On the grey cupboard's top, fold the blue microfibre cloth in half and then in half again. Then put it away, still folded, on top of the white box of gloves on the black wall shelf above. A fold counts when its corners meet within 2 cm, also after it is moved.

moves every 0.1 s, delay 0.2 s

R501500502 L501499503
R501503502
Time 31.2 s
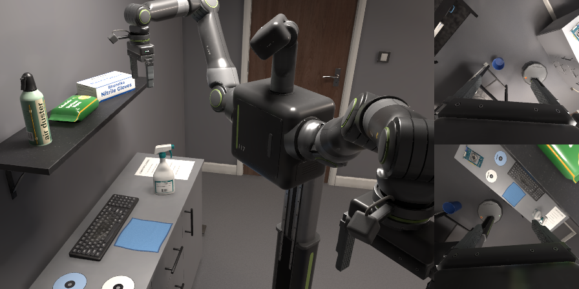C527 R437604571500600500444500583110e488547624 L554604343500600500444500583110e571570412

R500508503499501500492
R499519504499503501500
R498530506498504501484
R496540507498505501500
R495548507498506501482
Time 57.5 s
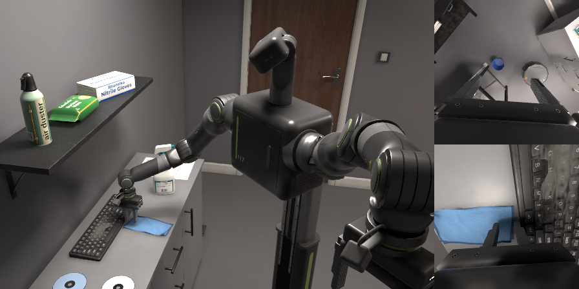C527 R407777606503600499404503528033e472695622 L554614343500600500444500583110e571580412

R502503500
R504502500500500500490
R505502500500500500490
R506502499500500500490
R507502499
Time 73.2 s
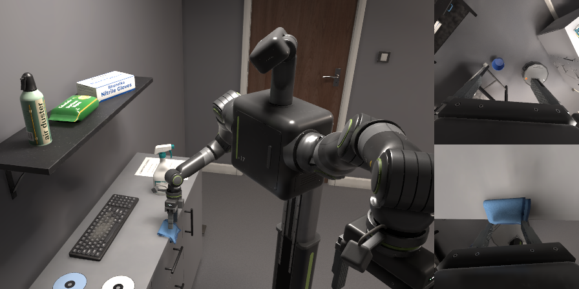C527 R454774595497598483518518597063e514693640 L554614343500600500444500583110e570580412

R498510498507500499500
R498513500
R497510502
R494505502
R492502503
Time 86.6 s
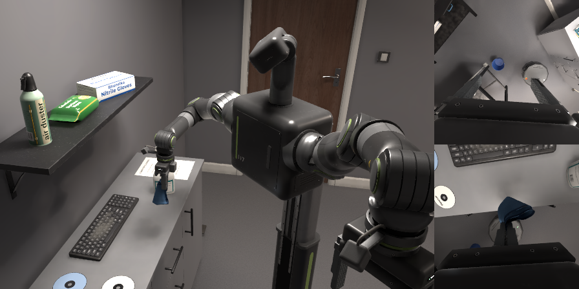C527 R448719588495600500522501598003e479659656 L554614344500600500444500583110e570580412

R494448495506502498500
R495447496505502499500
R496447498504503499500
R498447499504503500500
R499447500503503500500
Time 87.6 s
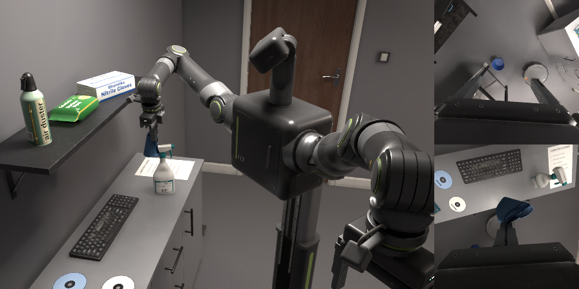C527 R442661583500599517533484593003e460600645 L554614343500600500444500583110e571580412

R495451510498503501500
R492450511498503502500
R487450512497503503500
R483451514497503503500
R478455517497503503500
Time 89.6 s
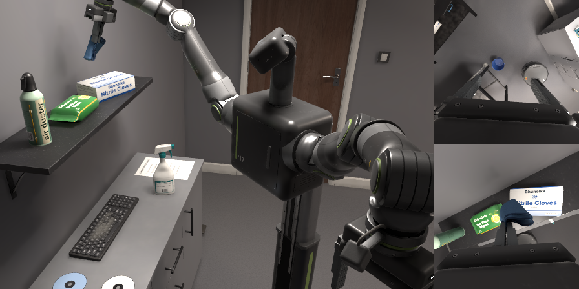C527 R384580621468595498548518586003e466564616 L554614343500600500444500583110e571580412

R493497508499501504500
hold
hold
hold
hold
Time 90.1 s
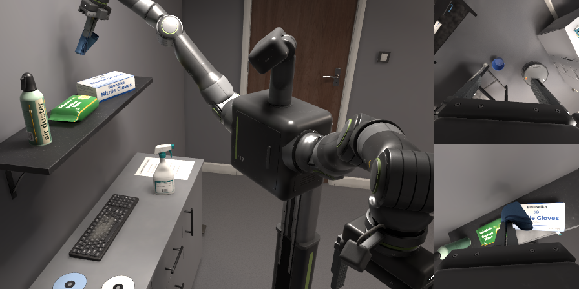C527 R376577627458591497547524585003e458568612 L554614343500600500444500583110e571580412

hold
R503501500
hold
hold
hold
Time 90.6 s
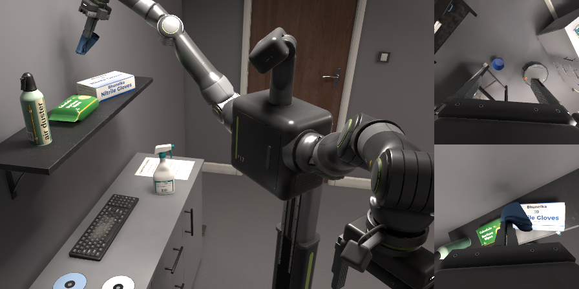C527 R376577627458591497547524585003e459568613 L554614343500600500444500583110e571580412

hold
hold
R502500500
hold
R503501500 L502502502
R503507501e499508498 L502508502e498508500
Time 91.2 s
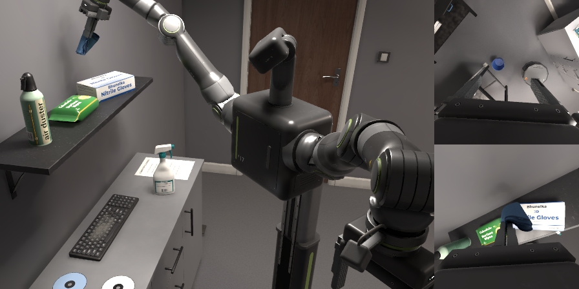C527 R377577627458591497547524585003e459567613 L554614343500600500444500583110e571580412

R502516501e497518497 L502515502e497518499
R502523500e501521501 L501522502e499521500
R502526500e505519506 L500526502e502518501
R502524501e503519504 L502524502e501519501
R503519501e499520498 L503519503e498521499
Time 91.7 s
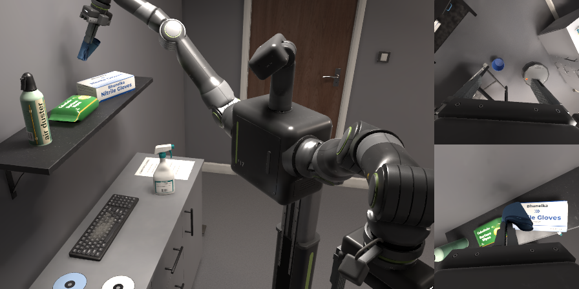C527 R377584627458591497547524585003e460573614 L554621343500600500444500583110e571585412

R503518501e497520496 L502518502e497522499
R502516500e495521493 L501516501e495524498
R502510500e490519488 L501510501e492523497
hold
L501500502
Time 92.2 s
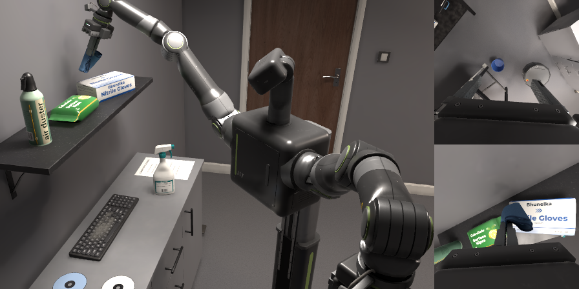C527 R377595627458591497547524585003e461584615 L554632344500600500444500583110e572596412

hold
R503500502
hold
hold
hold
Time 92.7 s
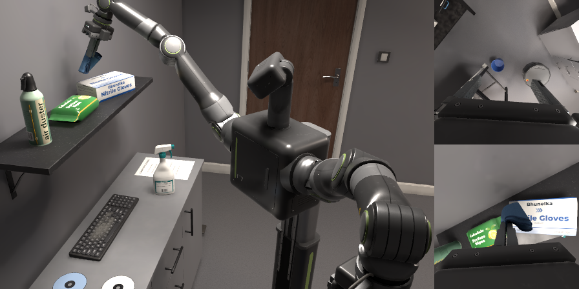C527 R377596627458591497547524585003e460586613 L554633344500600500444500583110e571598412

hold
hold
hold
R500504504500497501500
R497509507501494502500
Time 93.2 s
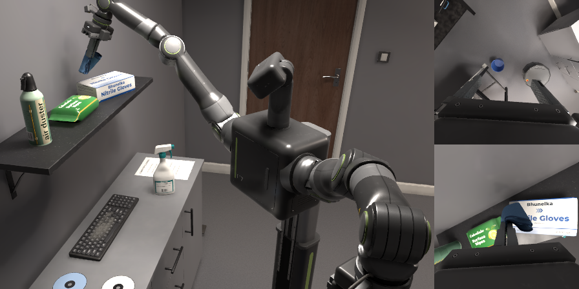C527 R377596627458591497547524585003e459586613 L554633344500600500444500583110e571599412

R496515512501491502500
R500519515500490501500
R509520517498493497500
R519518516497497493500
R524517514497501491500
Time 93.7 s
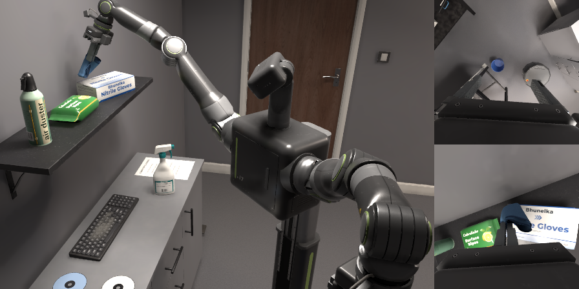C527 R375602631457590493536524590003e461588619 L554633343500600500444500583110e571599412

R524517512497503491500
R523519512497504490500
R522520512497505490500
R517520510498506492500
R512519507499506494500
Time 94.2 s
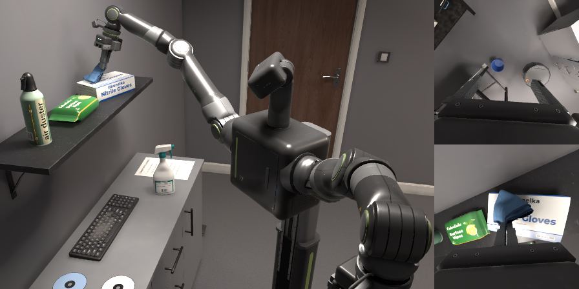C527 R386612639471595488541524588003e465594630 L554633344500600500444500583110e571599412

R509516505500505496500
R506512503500504498500
R504506501
R503502500
hold
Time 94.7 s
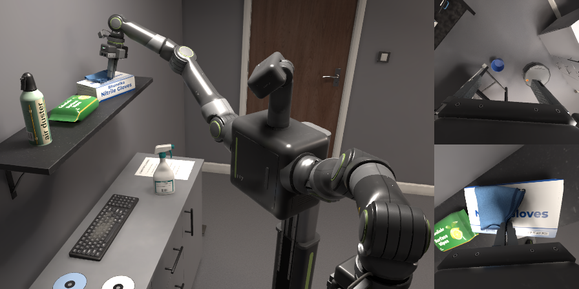C527 R391622642480597488551521583003e467602639 L554633344500600500444500583110e571599412

hold
R502500500500500500521
hold
hold
hold
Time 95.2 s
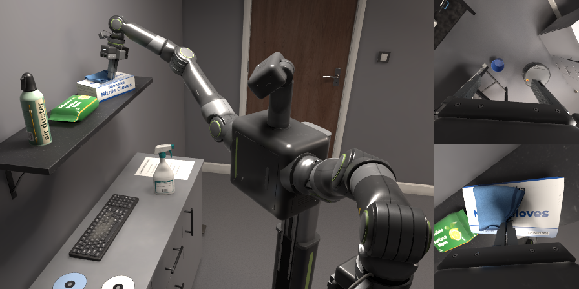C527 R391622642480597488552521583003e467603640 L554633344500600500444500583110e571599412

hold
hold
R503500501501500500500
R505500503504500498500
R507500506507501495500
R510500509509502493500
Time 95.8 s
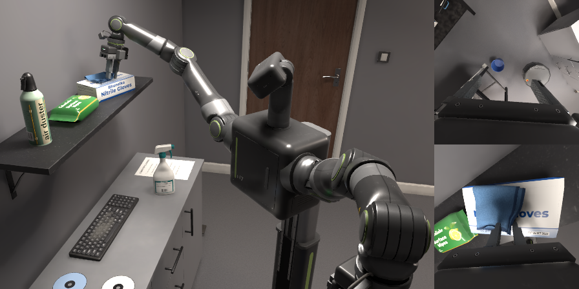C527 R391622642480597489552520583024e467603640 L554633344500600500444500583110e571599412

R511501511510501492500
R510502511509501493500
R508502510507501495500
R506501506
hold
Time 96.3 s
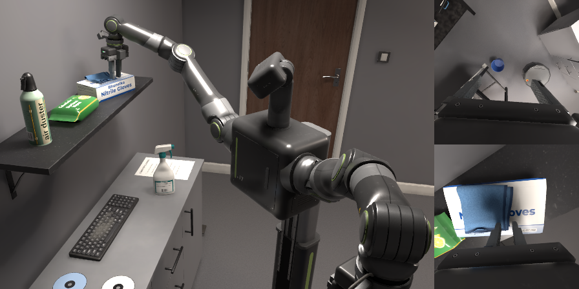C527 R395623647492600505555500584024e466598636 L554633344500600500444500583110e571599412

hold
hold
hold
R501497501
R502491502
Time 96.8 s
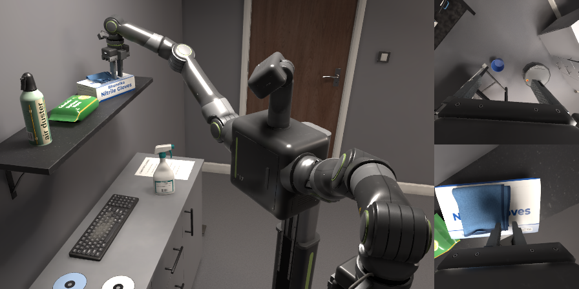C527 R396623648494600507555497583024e466598636 L554633344500600500444500583110e571599412

R503483500
R505476498501500501532
R512472493502500504500
R518471489502500506540
R521474489501499506540
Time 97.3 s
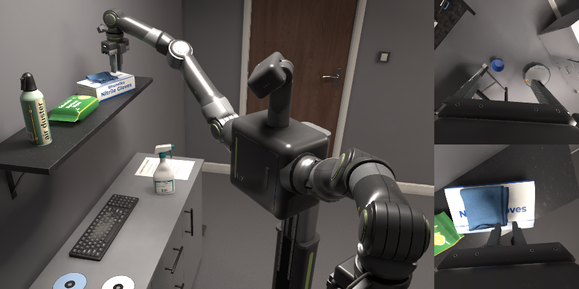C527 R396617648494599508555497583024e465594630 L554633344500600500444500583110e571599412

R520479490501499506540
R514486493501500505540
R508493496501500502540
R503497498500500500530
R501499500500500500500
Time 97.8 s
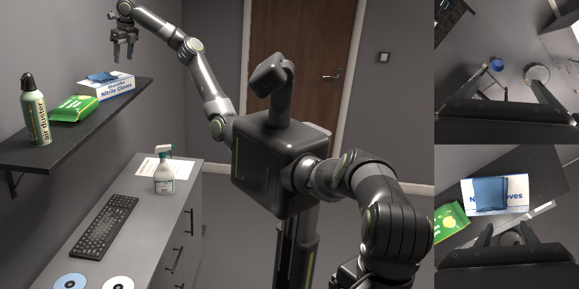C527 R406604642482598511555500584064e475592636 L554633344500600500444500583110e571599412

hold
R503500501
hold
hold
hold
